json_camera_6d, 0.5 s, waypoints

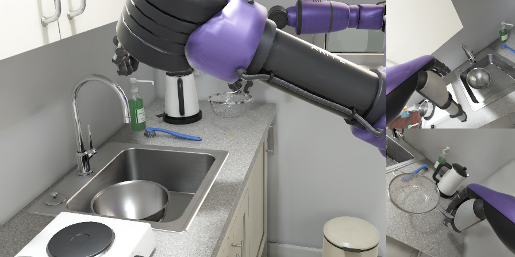R 212 -179 1950, 6 93 37, -95 -6 31, 19, tips 27 60 217, 36 106 220, 7 104 219, -22 101 212, -48 104 191. L -64 -159 1106, 5 93 36, 95 6 -30, 168, tips 26 19 216, 37 -182 218, 7 -183 219, -22 -184 213, -49 -181 180. Camera 695, -6 -93 -37
{"right": {"position": [0.212, -0.179, 1.950], "rotation": [-0.313, 0.370, -0.875, -0.948, -0.065, 0.312], "gripper": 0.019, "thumb": [0.027, 0.060, 0.217], "index": [0.036, 0.106, 0.220], "middle": [0.007, 0.104, 0.219], "ring": [-0.022, 0.101, 0.212], "little": [-0.048, 0.104, 0.191]}, "left": {"position": [-0.064, -0.159, 1.106], "rotation": [0.298, -0.362, 0.883, 0.953, 0.060, -0.297], "gripper": 0.168, "thumb": [0.026, 0.019, 0.216], "index": [0.037, -0.182, 0.218], "middle": [0.007, -0.183, 0.219], "ring": [-0.022, -0.184, 0.213], "little": [-0.049, -0.181, 0.180]}}

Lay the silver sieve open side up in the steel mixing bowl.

{"right": {"position": [0.141, -0.157, 1.851], "rotation": [-0.304, 0.362, -0.881, -0.951, -0.060, 0.303], "gripper": 0.005, "thumb": [0.026, 0.090, 0.207], "index": [0.035, 0.087, 0.213], "middle": [0.007, 0.097, 0.216], "ring": [-0.022, 0.098, 0.211], "little": [-0.048, 0.104, 0.191]}, "left": {"position": [-0.064, -0.159, 1.106], "rotation": [0.298, -0.364, 0.882, 0.953, 0.061, -0.297], "gripper": 0.168, "thumb": [0.026, 0.019, 0.216], "index": [0.037, -0.182, 0.218], "middle": [0.007, -0.183, 0.219], "ring": [-0.022, -0.184, 0.213], "little": [-0.049, -0.181, 0.180]}}
